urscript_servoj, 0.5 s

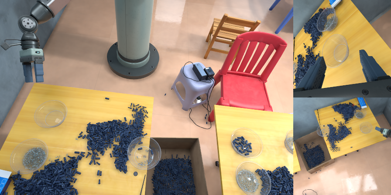R joints 30 76 114 109 47 -44 152, 826 -312 691, 76 16 -63, -23 -84 -49, 71. Camera 1285 160 1377, -54 0 -84, -10 99 7
servoj([0.5172, 1.3316, 0.114, 0.109, 0.8226, -0.7750, 2.6560])
rq_move(64)

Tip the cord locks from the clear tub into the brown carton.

halt
